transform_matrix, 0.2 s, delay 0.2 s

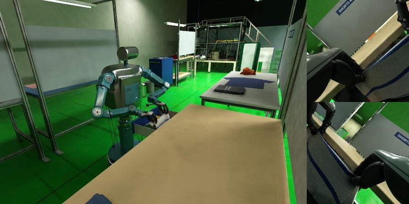R 487 -93 792, 51 23 -83, 76 34 56, 1, tips 16 35 125, 22 52 126, 5 51 127. L 473 96 801, 54 -2 -84, -84 4 -54, 1, tips 15 -36 125, 22 -52 126, 5 -52 126. Base. Camera 1255 -1108 1435, -57 75 -34, 80 60 -3
right matrix: -0.408 0.756 0.512 0.487 0.913 0.338 0.229 -0.093 0.000 0.561 -0.828 0.792; gripper: 0.001; thumb: 0.016 0.035 0.125; index: 0.022 0.052 0.126; middle: 0.005 0.051 0.127
left matrix: -0.047 -0.839 0.542 0.473 -0.999 0.040 -0.025 0.096 -0.001 -0.543 -0.840 0.801; gripper: 0.001; thumb: 0.015 -0.036 0.125; index: 0.022 -0.052 0.126; middle: 0.005 -0.052 0.126
base: 0.000 0.000 0.000

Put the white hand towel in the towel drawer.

right matrix: -0.334 0.807 0.488 0.473 0.943 0.287 0.170 -0.094 -0.003 0.516 -0.856 0.786; gripper: 0.000; thumb: 0.021 0.076 0.104; index: 0.018 0.023 0.110; middle: 0.005 0.035 0.117
left matrix: -0.047 -0.876 0.480 0.454 -0.999 0.040 -0.025 0.095 0.002 -0.481 -0.877 0.791; gripper: 0.000; thumb: 0.020 -0.075 0.104; index: 0.018 -0.023 0.110; middle: 0.005 -0.038 0.118
